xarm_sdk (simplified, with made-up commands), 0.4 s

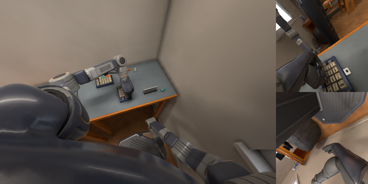R 108 -149 656, -73 -62 27, -19 -19 -96, 96, tips 15 -12 123, 21 106 124, 4 106 125, -13 107 122, -28 104 102. L 391 221 836, 0 0 -100, 76 65 0, 3, tips 18 -34 107, 18 -60 108, 7 -44 74, -10 -40 65, -21 -39 59. Base. Camera 97 25 1438, 49 18 -86, 34 -94 0
right.set_servo_cartesian([107.9, -148.7, 656.2, -74.4, 1.3, 130.8])
right.set_gripper_position(850)
right.move_thumb(15.0, -12.0, 123.1)
right.move_index(21.1, 105.7, 124.2)
right.move_middle(4.0, 106.3, 125.3)
right.move_ring(-12.5, 106.7, 121.6)
right.move_little(-28.1, 104.4, 102.2)
left.set_servo_cartesian([391.1, 221.1, 836.5, 180.0, 0.2, 130.5])
left.set_gripper_position(26)
left.move_thumb(17.7, -34.0, 106.8)
left.move_index(18.1, -60.1, 108.3)
left.move_middle(6.7, -43.6, 73.9)
left.move_ring(-9.7, -40.2, 65.4)
left.move_little(-21.1, -38.8, 59.2)
base.move(0.0, 0.0, 0.0)

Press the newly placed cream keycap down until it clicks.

right.set_servo_cartesian([107.8, -148.6, 656.2, -74.4, 1.3, 130.8])
left.set_servo_cartesian([391.2, 221.9, 834.1, 180.0, 0.2, 130.5])
left.set_gripper_position(3)
left.move_thumb(17.8, -36.8, 106.9)
left.move_index(19.6, -52.4, 108.1)
left.move_middle(6.6, -43.9, 73.4)
left.move_ring(-9.7, -40.4, 65.6)
left.move_little(-20.8, -38.6, 59.5)
